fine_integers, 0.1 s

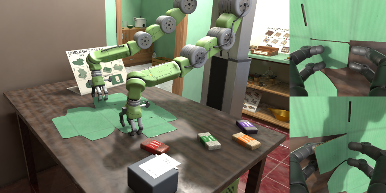R 637 -186 22, -1 31 -95, -8 95 31, 38, tips 18 -27 131, 18 26 131, -18 26 131, -18 -27 131. L 606 163 5, 2 -21 -98, -8 97 -21, 47, tips 18 31 131, 18 -32 130, -18 -32 130, -18 32 131. Base. Camera 1003 1071 544, -43 -83 -35, -89 45 2
63748,-18649,2215,-1289,30948,4999,3771,1846,-2721,13050,1842,2650,13085,-1842,2635,13071,-1842,-2746,13050,60612,16270,453,-1331,31121,-3254,4738,1805,3139,13110,1842,-3199,13042,-1842,-3201,13042,-1842,3176,13062,0,0,0

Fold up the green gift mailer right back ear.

63668,-18745,2945,-1080,30151,6994,2996,1846,-2390,13050,1842,2150,13085,-1842,2135,13071,-1842,-2246,13050,60596,16283,313,-1318,31112,-3290,5022,1766,3392,13220,1842,-3204,13033,-1842,-3206,13034,-1842,3130,13097,10,7,1
